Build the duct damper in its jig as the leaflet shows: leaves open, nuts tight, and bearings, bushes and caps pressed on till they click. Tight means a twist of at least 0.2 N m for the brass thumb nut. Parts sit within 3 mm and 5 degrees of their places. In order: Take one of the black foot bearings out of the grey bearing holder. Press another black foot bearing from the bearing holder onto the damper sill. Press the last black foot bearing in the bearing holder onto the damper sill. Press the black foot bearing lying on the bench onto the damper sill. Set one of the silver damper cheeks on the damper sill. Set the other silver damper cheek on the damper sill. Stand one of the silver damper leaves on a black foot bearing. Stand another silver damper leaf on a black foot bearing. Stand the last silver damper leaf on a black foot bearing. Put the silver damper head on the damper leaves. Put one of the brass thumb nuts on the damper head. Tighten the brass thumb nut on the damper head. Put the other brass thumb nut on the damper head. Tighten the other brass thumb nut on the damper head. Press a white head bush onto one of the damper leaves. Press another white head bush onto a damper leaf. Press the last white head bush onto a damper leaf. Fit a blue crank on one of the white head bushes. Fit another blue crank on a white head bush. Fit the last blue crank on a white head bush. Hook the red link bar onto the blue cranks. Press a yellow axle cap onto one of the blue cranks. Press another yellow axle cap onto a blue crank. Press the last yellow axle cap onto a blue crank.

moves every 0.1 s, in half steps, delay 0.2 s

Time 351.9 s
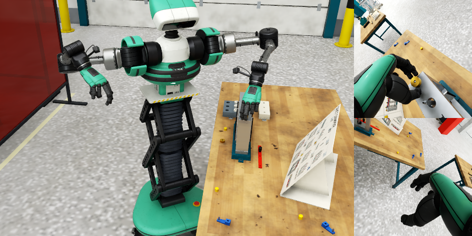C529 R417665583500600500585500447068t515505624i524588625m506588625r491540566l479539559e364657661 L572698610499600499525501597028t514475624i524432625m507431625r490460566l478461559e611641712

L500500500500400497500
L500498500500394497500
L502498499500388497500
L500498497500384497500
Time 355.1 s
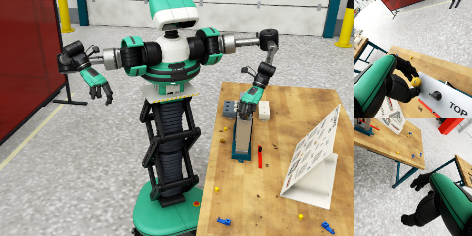C529 R417665583500600500585500447068t515505624i524588625m506588625r491540566l479539559e364657661 L572698610500600499581501559018t514470624i524437625m506438624r490458556l478458551e610642703

L500502500500618503500e466506395
L501500502501618502500
L501500502501616502500e447502397
L501500502501604502500
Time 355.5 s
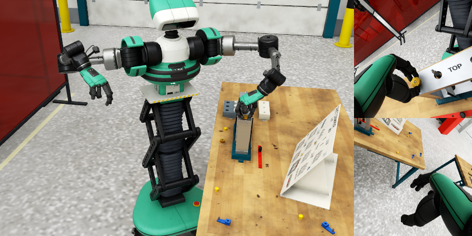C529 R417665583500600500585500447068t515505624i524588625m506588625r491540566l479539559e364657661 L572698610499600500598501478018t514470624i524437625m506438624r490458556l478458551e604644682

L501500502502582499500t501493498i499507498m500504499r500499500
L501500502502552499500t501491498i499508498m500505499e471494462
Lt501493498i499507498m500504499
L503500500500504500500t501491498i499508498m500505499
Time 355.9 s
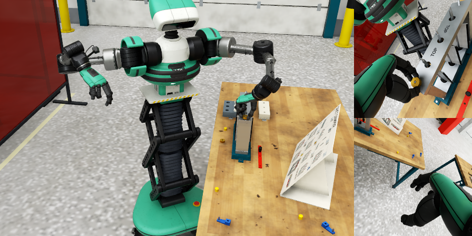C529 R417665583500600500585500447068t515505624i524588625m506588625r491540566l479539559e364657661 L571698610499600502567502426018t513471624i524437625m506438625r490457556l478458551e595644669

Lt502489497m500505498
L503500500500500500500t502487496i499508497m500506497
hold
Lm500506498
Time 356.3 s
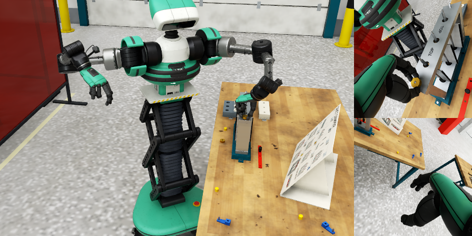C529 R417665583500600500585500447068t515505624i524588625m506588625r491540566l479539559e364657661 L571698610499600502565502424018t513471624i524438625m506438625r490457556l478458551e595644668

Lt502488497i498509497
hold
Lt501493499i499505499m500503499
Lt500499500i501500500m500500499
Lt500501500i501499500m500499500
Li500499500m500498500
L500500500t500502500i500498500m500498500
Lt500503500i500497500m500498500
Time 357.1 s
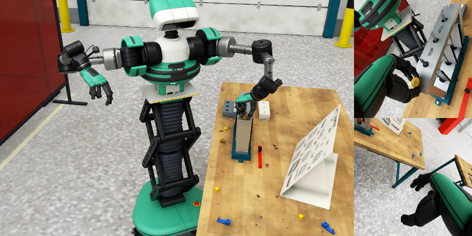C529 R417665583500600500585500447068t515505624i524588625m506588625r491540566l479539559e364657661 L572698610499600502565502424021t513472624i524436625m506436625r490457556l478458551e595644668

Lm500498500
Li500498500m500497500r500500501l500500501
Lt501501500i500498500r500501502l500501504
Lt502500500r500502506l500501503
Lr500501504l501502505
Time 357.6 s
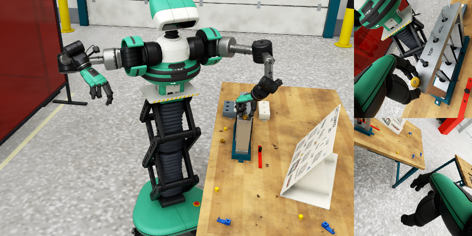C529 R417665583500600500585500447068t515505624i524588625m506588625r491540566l479539559e364657661 L572698610499600502565502424027t513475624i524433625m506432625r490457557l478459552e595644668

Lt501500500l501500503
L501500502500488500500r500500502l500500503
L501500502499466498500l500500502
L501500502499438498500r500500502
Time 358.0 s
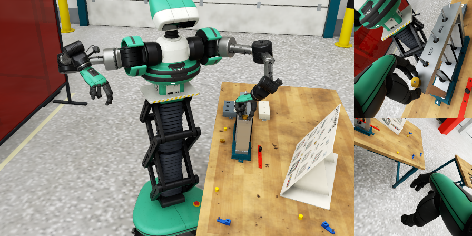C529 R417665583500600500585500447068t515505624i524588625m506588625r491540566l479539559e364657661 L571698610499600502568502427028t514475624i524431625m506432625r490459562l478460557e595644669

L501500502500412500500r500500502e543496563
L501500502500398500500r500500502l501500501
L500498503500392500500
Re499500498 L500498503500390500500r500501501l500501501e541496602
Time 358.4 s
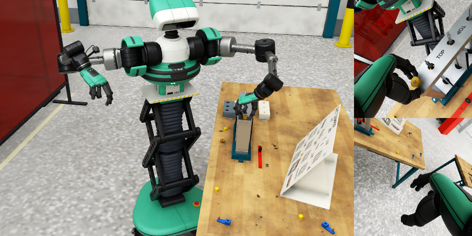C529 R417665583500600500585500447068t515505624i524588625m506588625r491540566l479539559e364656661 L572698610499600501594501467029t515475624i524431625m506432625r490459564l478460558e603644681

L500496503498390501500r500501501
L500498500497392500500
L498498501497398500500e513488580
L498498501500404500500
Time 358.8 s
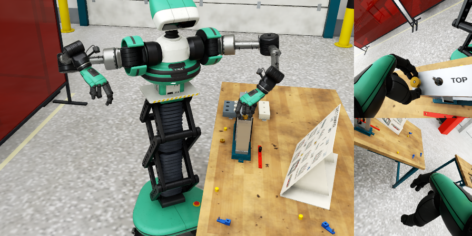C529 R417665583500600500585500447068t515505624i524588625m506588625r491540566l479539559e364657661 L572698610499600500589501545029t515475624i524431625m506432625r490460566l478461560e610643701

L498498501500412500500l501500500
L498500501499416498500
L498500501499418498500e501498514
L499498498499416498500e502510496
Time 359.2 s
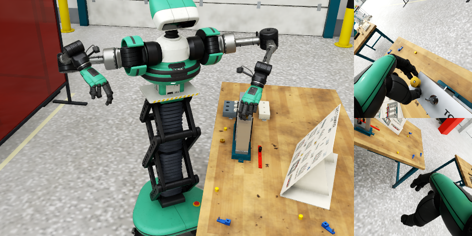C529 R417665584500600500585500447068t515505624i524588625m506588625r491540566l479539559e364656661 L571698610499600500541501591029t515475624i524431625m506432625r490460566l479461560e611640711

L499500498500412497500e501516472
L499498498500404497500
L500498500500398497500t500499500i500503500m500502500
L500500500499410496500t500493500i500505500m500507500
